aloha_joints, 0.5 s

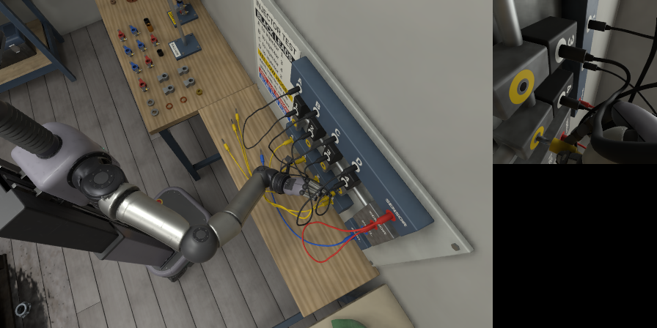R joints 74 83 79 94 -28 102 -56, 439 -590 1063, 30 -94 -16, -11 -20 97, 1, tips 11 31 104, 13 50 105, 6 38 53, -9 36 47. Torso joints 777. Base. Camera 174 -617 1819, 24 31 -92, 66 -75 -8
[1.300, 1.449, 1.371, 1.635, -0.491, 1.787, -0.969, 0.01, 0.011, 0.031, 0.104, 0.013, 0.050, 0.105, 0.006, 0.038, 0.053, -0.009, 0.036, 0.047, 0.777, 0.000, 0.000, 0.000]

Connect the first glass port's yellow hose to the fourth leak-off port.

[1.359, 1.461, 1.430, 1.670, -0.279, 1.723, -0.926, 0.00, 0.016, 0.056, 0.091, 0.019, 0.023, 0.091, 0.005, 0.037, 0.053, -0.009, 0.037, 0.047, 0.777, 0.000, 0.000, 0.000]
